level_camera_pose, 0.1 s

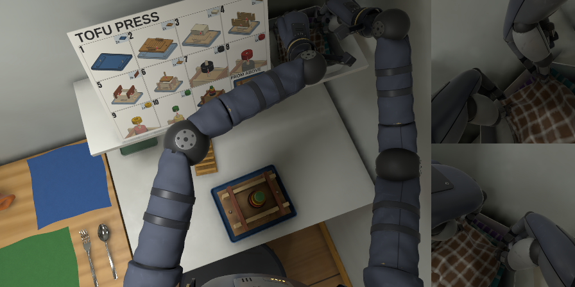R 286 759 567, -24 96 14, -30 -21 93, 0, tips 16 39 124, 17 54 125, 6 44 66, -10 42 59, -21 41 53. L 204 759 549, -8 89 45, 2 45 -89, 0, tips 15 -41 124, 16 -56 125, 7 -44 66, -10 -42 59, -21 -41 53. Base. Camera 1180, 1 96 30, 100 -1 0
R572690392476596514470479593000t500500500i500500500m500500500r500500500l500500500 L551690387492589545502545411000t500500500i500500500m500500500r500500500l500500500 B500500500

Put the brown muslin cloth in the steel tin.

R571691393476596514470479593000t500504499i500497499r500501500 L551691388492589545502545411000t501495498i500505499l501500500
